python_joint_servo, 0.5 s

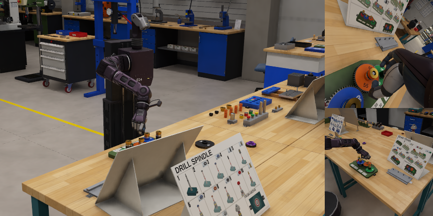R joints 101 42 -122 73 -114 63 -90, 624 -329 967, 0 0 -100, 68 -73 0, 23, tips 13 15 90, 14 64 91, 5 37 62, -8 33 55, -19 34 49. Torso joints 690. Base. Camera 2224 -1353 1671, -78 56 -29, 58 82 2
arm.servo_j([1.764, 0.731, -2.137, 1.283, -1.995, 1.101, -1.569])
arm.gripper.move(0.023)
arm.move_thumb(0.013, 0.015, 0.090)
arm.move_index(0.014, 0.064, 0.091)
arm.move_middle(0.005, 0.037, 0.062)
arm.move_ring(-0.008, 0.033, 0.055)
arm.move_little(-0.019, 0.034, 0.049)
torso.move(0.690)
base.move(0.000, 0.000, 0.000)

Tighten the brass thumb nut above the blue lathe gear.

arm.servo_j([1.808, 0.859, -2.135, 1.481, -2.041, 0.924, -1.840])
arm.move_ring(-0.008, 0.034, 0.055)
arm.move_little(-0.018, 0.033, 0.051)
